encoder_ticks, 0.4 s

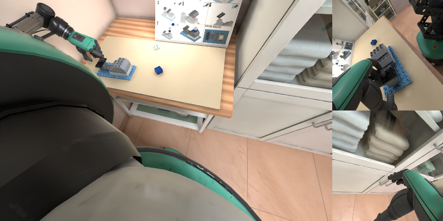R joints 97 80 -97 111 -121 58 -129, 526 -361 115, 0 0 -100, 99 -17 0, 96, tips 15 -12 123, 21 106 124, 4 106 125, -13 107 122, -28 104 102. L joints -31 78 34 58 121 -93 -110, 300 628 59, 2 -1 -100, -36 93 -2, 27, tips 16 -17 107, 17 -75 105, 6 -43 74, -10 -41 65, -21 -39 59. Torso joints 236. Base. Camera 110 36 466, 33 31 -89, 56 -82 -8
3156,2953,947,3315,673,2705,584,96,15,-12,123,21,106,124,4,106,125,-13,107,122,-28,104,102,1692,2938,2440,2708,3426,990,797,27,16,-17,107,17,-75,105,6,-43,74,-10,-41,65,-21,-39,59,236,0,0,2048

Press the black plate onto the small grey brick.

3157,2946,948,3314,672,2711,588,96,15,-12,123,21,106,124,4,106,125,-13,107,122,-28,104,102,1716,2963,2351,2681,3469,1020,769,29,16,-16,107,16,-79,110,6,-43,75,-10,-40,65,-22,-39,59,235,0,0,2048
